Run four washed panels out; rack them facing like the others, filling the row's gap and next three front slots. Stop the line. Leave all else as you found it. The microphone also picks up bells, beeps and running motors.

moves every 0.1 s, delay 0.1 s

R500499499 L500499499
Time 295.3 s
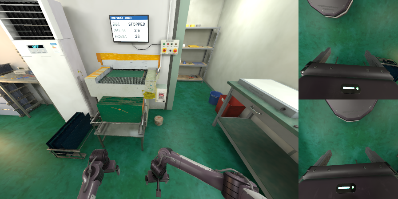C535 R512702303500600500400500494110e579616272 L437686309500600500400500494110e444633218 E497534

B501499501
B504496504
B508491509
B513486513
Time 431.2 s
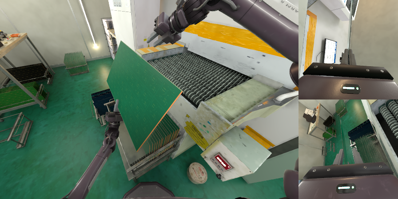C545 R500537378436560549577553535030e589522290 L453609356519426564426446460001e430627234 E498544

R483504498497494499500
hold
R502499498
hold
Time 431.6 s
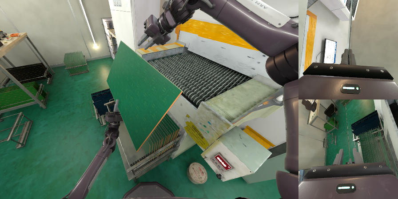C545 R491539378433563539574554540030e580520293 L453609356519426564426446460001e430627234 E498544

L500497499501500498500
R500499499 L500497499
R498504498
R494513495
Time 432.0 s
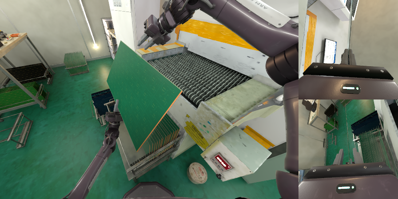C545 R491539378433563539574554540030e580521293 L453609356518426564426447460001e430627234 E498544

R491518493
R490519492e503508503
R491517492500500501470
R492514493
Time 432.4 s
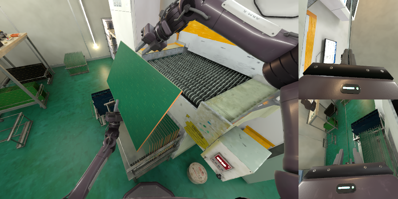C545 R487547376433563539574554540030e582524294 L453609356518426564426447460001e430627233 E498544

R495509495
R498504497
hold
hold
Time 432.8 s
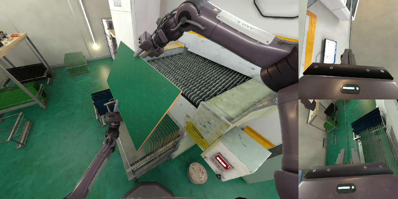C545 R485551375433563539574554540013e583526295 L453609356518426564426447460001e430627234 E498544

hold
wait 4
R502499498
hold
R502499499
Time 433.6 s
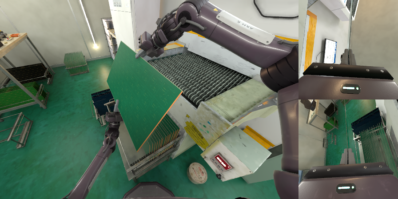C545 R485551375433563539574554540002e583526295 L453609356519426564426446460001e430627234 E498544

hold
hold
R501499498 L499499498501500499529
hold
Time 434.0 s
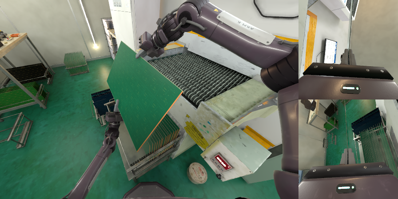C545 R485551375432563539574554540002e583527295 L453609356519426564426446460001e430627234 E498544

hold
hold
L500498499501500499500
hold
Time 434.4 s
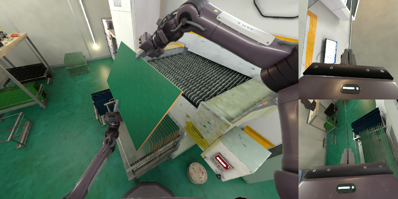C545 R485552375433563539574554540002e583527295 L453609356519426564426446460010e430627234 E498544

hold
L500499498
R500496498499500501500 L499500498500500500510
L491511494
